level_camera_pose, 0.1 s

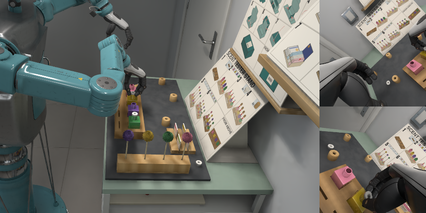R -23 615 1101, 0 100 0, 93 0 36, 13, tips 15 32 125, 24 62 125, 6 57 126. L -110 503 1295, 0 100 0, -99 0 -11, 50, tips 15 -14 124, 24 -79 125, 6 -79 126. Base. Camera 715, 7 52 85, 99 -13 0
R494654525500600500593500536013t500500500i500500500m500500500 L472626574500600500401500489050t500500500i500500500m500500500 B500500500

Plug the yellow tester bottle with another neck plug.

R494654525500600500595500533000t500504499i499500500m500497499
